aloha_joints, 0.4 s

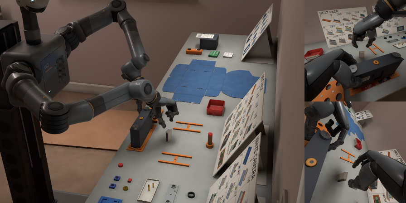R joints 66 54 -68 106 61 -46 8, 629 -28 938, 25 -6 -97, 48 87 7, 24, tips 17 19 123, 26 73 125, 6 44 75, -13 40 67. L joints 101 71 -110 117 -126 24 -77, 516 49 918, -1 -50 -86, -100 3 -1, 34, tips 17 -19 123, 26 -70 124, 6 -69 124, -14 -43 56. Torso joints 617. Base. Camera 929 -1412 1789, -23 85 -47, 97 24 -3
[1.756, 1.234, -1.921, 2.047, -2.201, 0.427, -1.337, 0.35, 0.017, -0.019, 0.123, 0.026, -0.070, 0.124, 0.006, -0.069, 0.124, -0.014, -0.043, 0.056, 1.159, 0.936, -1.195, 1.855, 1.072, -0.811, 0.137, 0.25, 0.017, 0.019, 0.123, 0.026, 0.073, 0.125, 0.006, 0.044, 0.075, -0.013, 0.040, 0.067, 0.617, 0.000, 0.000, 0.000]

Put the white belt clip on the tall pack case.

[1.751, 1.230, -1.919, 2.045, -2.204, 0.429, -1.333, 0.20, 0.020, -0.051, 0.113, 0.025, -0.055, 0.120, 0.006, -0.053, 0.117, -0.013, -0.043, 0.057, 1.108, 0.907, -1.220, 1.827, 1.004, -0.769, 0.146, 0.24, 0.017, 0.019, 0.123, 0.026, 0.073, 0.125, 0.006, 0.044, 0.076, -0.013, 0.040, 0.067, 0.616, 0.000, 0.000, 0.000]
